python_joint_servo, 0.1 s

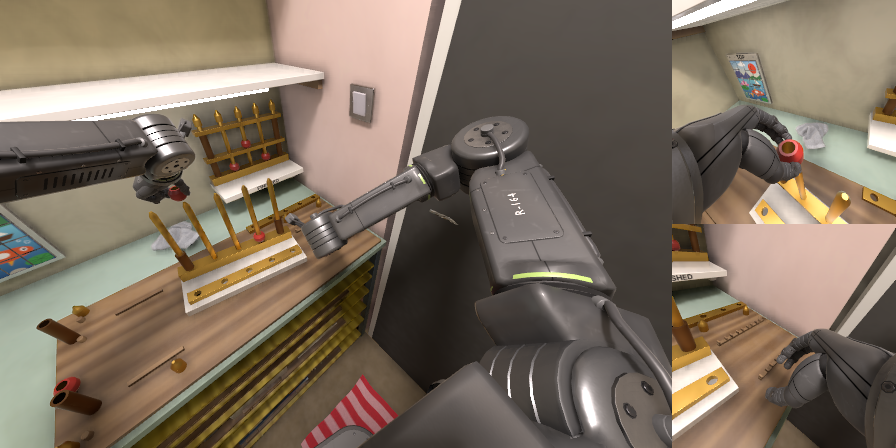R joints 109 42 -128 122 47 -81 160, 524 -202 144, 38 20 -90, 48 -88 0, 34, tips 13 16 105, 20 62 105, 5 63 105, -8 34 55, -18 33 49. L joints 119 12 -122 76 77 -74 138, 678 87 304, 44 -22 -87, -44 -90 0, 28, tips 13 -18 104, 20 -58 105, 6 -58 105, -8 -35 47, -18 -35 43. Torso joints 734. Base. Camera 129 -40 591, 66 -34 -67, -46 -89 0
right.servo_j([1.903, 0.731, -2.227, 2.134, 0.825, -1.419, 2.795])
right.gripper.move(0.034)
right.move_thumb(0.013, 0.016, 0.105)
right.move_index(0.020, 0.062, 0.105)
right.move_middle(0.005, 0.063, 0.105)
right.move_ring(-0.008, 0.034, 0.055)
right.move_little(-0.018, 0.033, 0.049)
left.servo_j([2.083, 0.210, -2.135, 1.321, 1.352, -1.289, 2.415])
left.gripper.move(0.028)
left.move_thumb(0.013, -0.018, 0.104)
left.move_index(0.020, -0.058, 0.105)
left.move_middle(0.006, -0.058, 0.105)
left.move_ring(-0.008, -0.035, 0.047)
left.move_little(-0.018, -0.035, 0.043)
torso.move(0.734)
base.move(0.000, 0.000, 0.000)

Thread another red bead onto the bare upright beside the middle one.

right.servo_j([1.904, 0.732, -2.227, 2.135, 0.824, -1.419, 2.795])
right.move_thumb(0.013, 0.016, 0.104)
left.servo_j([2.061, 0.190, -2.133, 1.292, 1.342, -1.282, 2.418])
left.gripper.move(0.013)
left.move_thumb(0.013, -0.031, 0.101)
left.move_index(0.019, -0.052, 0.103)
left.move_middle(0.005, -0.050, 0.102)
left.move_little(-0.018, -0.035, 0.042)
